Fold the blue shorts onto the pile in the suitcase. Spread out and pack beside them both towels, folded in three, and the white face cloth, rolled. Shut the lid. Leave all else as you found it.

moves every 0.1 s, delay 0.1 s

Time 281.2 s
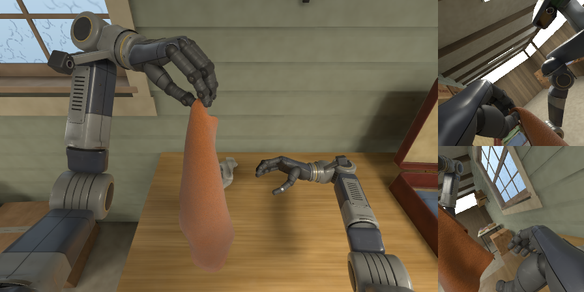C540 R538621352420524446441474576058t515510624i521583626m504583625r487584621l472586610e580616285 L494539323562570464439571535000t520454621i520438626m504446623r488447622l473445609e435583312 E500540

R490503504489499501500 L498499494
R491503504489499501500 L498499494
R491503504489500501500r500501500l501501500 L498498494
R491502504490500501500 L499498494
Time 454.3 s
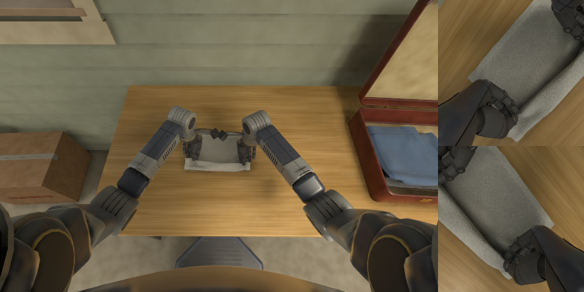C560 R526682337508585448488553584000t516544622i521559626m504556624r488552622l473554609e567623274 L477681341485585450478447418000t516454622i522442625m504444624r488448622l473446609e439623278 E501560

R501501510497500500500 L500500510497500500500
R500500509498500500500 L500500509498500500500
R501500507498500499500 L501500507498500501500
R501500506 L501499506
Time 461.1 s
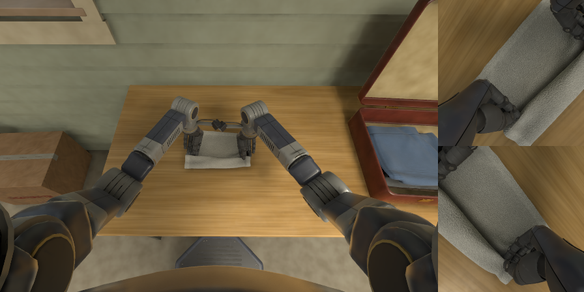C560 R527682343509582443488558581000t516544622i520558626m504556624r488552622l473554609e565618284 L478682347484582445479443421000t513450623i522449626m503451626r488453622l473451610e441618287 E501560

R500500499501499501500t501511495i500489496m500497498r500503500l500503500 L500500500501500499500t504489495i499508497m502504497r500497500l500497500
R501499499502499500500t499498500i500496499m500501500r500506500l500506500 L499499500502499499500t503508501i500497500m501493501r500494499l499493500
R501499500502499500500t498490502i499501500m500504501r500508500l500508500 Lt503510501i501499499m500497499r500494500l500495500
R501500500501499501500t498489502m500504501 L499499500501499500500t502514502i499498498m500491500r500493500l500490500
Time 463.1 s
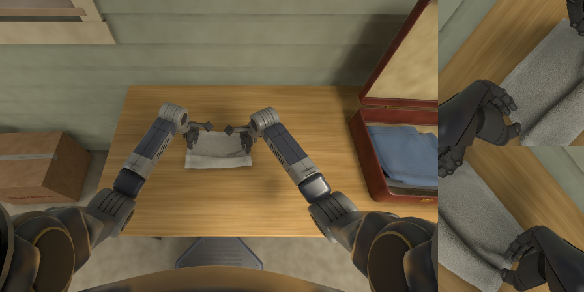C560 R529677350505596471483530594020t515530625i521564626m504564625r488565622l472567609e569623273 L475677354493596471475471408020t514471624i521436625m504436625r488435622l473434610e437624276 E501560

R504486495511497503500t500498500i500502500m500501500r500502500l500502500 L495486495511501497500t501502500i500499500m500498500r500499500l500498500
R504486494511497502500r500501500 L495486494511501497500i500499500
R504486494511496502500t500498500i500502500m500502500r500501500l500502500 L496486494511501497500i500498500m500498500r500499500l500498500
R504485494511496502500i500501500r500501500l500501500 L496485494511501498500t500501500r500499500
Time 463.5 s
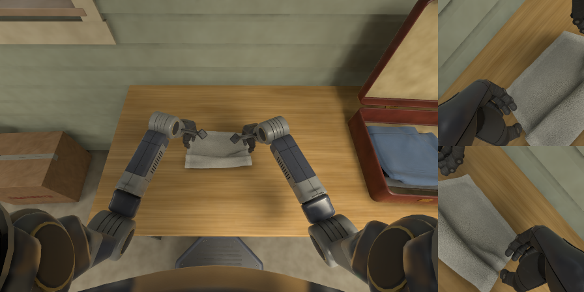C560 R531672349502599488476513596023t515528625i521566626m504566626r488567622l472569609e568627261 L474671353498599488473488405023t515472624i521435625m504434625r488434622l473432609e438628265 E501560

R504485493511497503500t500497500i500502500m500503500r500503500l500502500 L495485493511501498500t500503500i500497500m500498500r500497500l499497500
R503487490512498503500i500502500l500502500 L496487489511501497500m500498500
R502488488512499503500t500497500i500503500m500503500r500503500l500503500 L497489486512501496500t500504500i500497500m500497500r500496500l500497500
R502488485512499504500r500502500l500503500 L497489482512501496500
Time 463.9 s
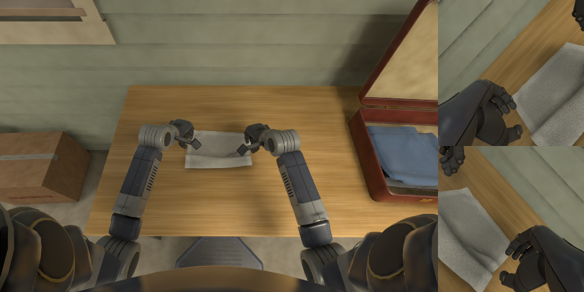C560 R532665346497600508472492596029t515525625i521569626m504569626r488570622l472571609e558631243 L472664350503600508471508405029t515476624i521431625m504431625r488430622l472428609e445631247 E501560

R502488482512499504500t500497500i500503500m500503500r500503500l500503500 L496489478512501497500t500503500i500497500m500496500r500497500l500497500
R502488479512499504500i500503500l500503500 L497489474512501497500r500498500
R502488476512499503500t501497500i500503500m500503500r500503500l500503500 L497489471512501496500t500504500i500496500m500496500r500497500l500496500e539487456
R501489474512499503500t501497500i500503500m500503500r500503500l500503500 L497490469512501496500t500503500m500498500
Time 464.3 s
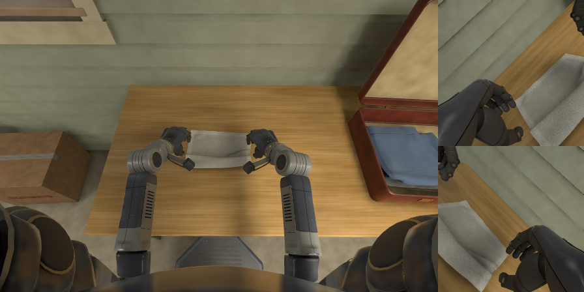C560 R533660340492597524472475593035t514522625i521572626m504572626r488572622l472575609e544628230 L471660342508597524471525408035t515478624i521428625m504427625r488427622l472425609e456629233 E501560

R501490475511499503500 L497491470511501497500r500498500
R502494485 L499495481506501499500
R501499495502499500500t500499500e495496496 L499499494502501500500
hold
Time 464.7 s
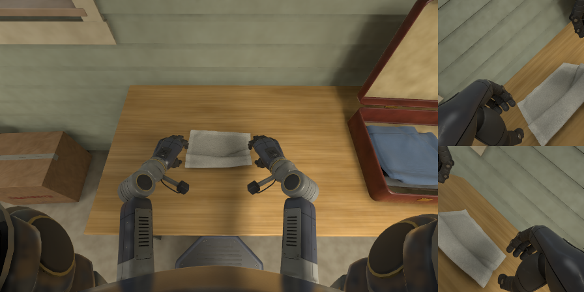C560 R533656333488593536472463588040t515520624i521574626m504575626r488575622l472577609e533622218 L470656333512593536471538412040t515481624i521426625m504426625r488425622l473423609e467622218 E501560

hold
L501500499
L501499498
R500499498
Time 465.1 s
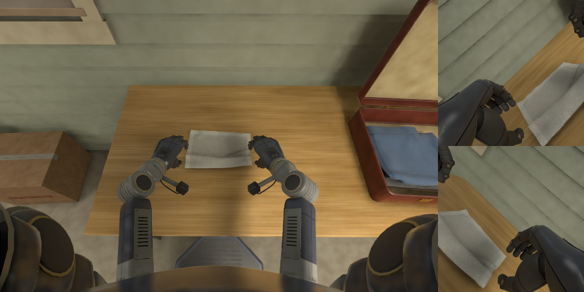C560 R533657332488593536472463588040t515519624i521574626m504575626r488575622l472577609e533622217 L470657333512593535471537412040t515481624i521426625m504426625r488425622l473423609e467622217 E501560

R500499498
hold
hold
hold
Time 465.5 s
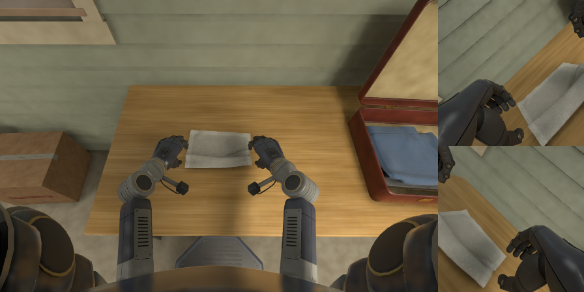C560 R533657332488593536472463588040t515519624i521574626m504575626r488575622l472577609e532622217 L470657333512593535470537412040t515481624i521426625m504426625r488425622l473423609e467622217 E501560

R500499499 Lt515495501i500489500m500495501r500499500
Lt541474493i502468497m500479503r499488501l498496499
Lt551452477i504446484m500445495r498471500l494483496
Lt535438461i504450477m501433479r496444485l491471490
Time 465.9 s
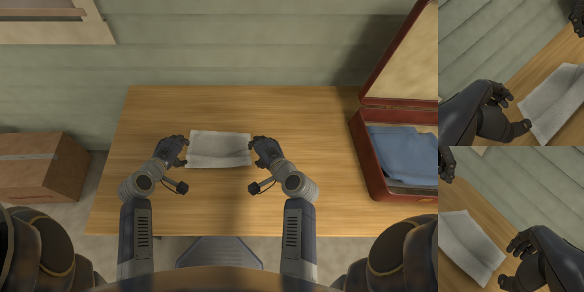C560 R533656332488593535472463588040t515519624i521574626m504575626r488575622l472577609e532622217 L470657333512593535470537412045t545467622i522403624m504411628r487417623l472420609e467622217 E501560

Lt500438455i503468478m501450476r496449480l490464481
Lt485460471i502485486m501477483r498470483l494473482
Lt487483488i501492492m500491492r499490492l497486488
Lt493496499i501496496r499493492l499495494
